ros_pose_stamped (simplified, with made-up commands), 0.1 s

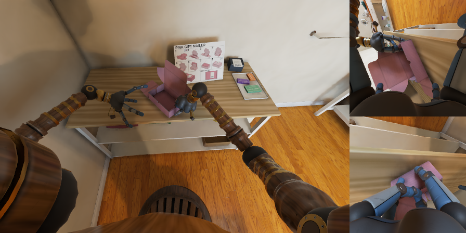R 688 57 843, 18 36 -92, 36 84 40, 0, tips 0 39 143, 32 7 189, -17 33 187, -28 0 188. L 609 303 935, 18 -83 -53, -66 29 -69, 195, tips 0 137 159, 138 0 162, 0 -137 162, -138 0 162. Base. Head 8 55. Camera 100 12 1609, 57 8 -82, 14 -99 0
right_pose: {position: {x: 0.6884, y: 0.0571, z: 0.8433}, orientation: {x: 0.199, y: 0.958, z: 0.198, w: 0.050}}
right_gripper: {position: 0.0000}
right_thumb: {thumb_x: 0.0000, thumb_y: 0.0386, thumb_z: 0.1430}
right_index: {index_x: 0.0320, index_y: 0.0073, index_z: 0.1892}
right_middle: {middle_x: -0.0167, middle_y: 0.0333, middle_z: 0.1873}
right_ring: {ring_x: -0.0276, ring_y: 0.0000, ring_z: 0.1878}
left_pose: {position: {x: 0.6088, y: 0.3030, z: 0.9349}, orientation: {x: 0.355, y: -0.798, z: 0.476, w: 0.102}}
left_gripper: {position: 0.1954}
left_thumb: {thumb_x: 0.0000, thumb_y: 0.1372, thumb_z: 0.1588}
left_index: {index_x: 0.1382, index_y: 0.0003, index_z: 0.1617}
left_middle: {middle_x: 0.0004, middle_y: -0.1373, middle_z: 0.1622}
left_ring: {ring_x: -0.1382, ring_y: 0.0004, ring_z: 0.1615}
base: {forward: 0.0000, left: 0.0000, turn_left: 0.000}
head: {pan: 0.140, tilt: 0.959}

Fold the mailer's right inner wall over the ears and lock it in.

right_pose: {position: {x: 0.6865, y: 0.0589, z: 0.8193}, orientation: {x: 0.198, y: 0.963, z: 0.179, w: 0.036}}
right_thumb: {thumb_x: 0.0000, thumb_y: 0.0226, thumb_z: 0.1625}
right_index: {index_x: 0.0322, index_y: 0.0055, index_z: 0.1894}
right_middle: {middle_x: 0.0069, middle_y: 0.0078, middle_z: 0.1797}
right_ring: {ring_x: -0.0382, ring_y: 0.0183, ring_z: 0.1893}
left_pose: {position: {x: 0.6102, y: 0.3033, z: 0.9347}, orientation: {x: 0.356, y: -0.798, z: 0.476, w: 0.102}}
left_index: {index_x: 0.1382, index_y: 0.0003, index_z: 0.1619}
left_middle: {middle_x: 0.0005, middle_y: -0.1377, middle_z: 0.1619}
left_ring: {ring_x: -0.1385, ring_y: 0.0009, ring_z: 0.1610}
base: {forward: 0.0002, left: 0.0001, turn_left: 0.000}
head: {pan: 0.143, tilt: 0.959}
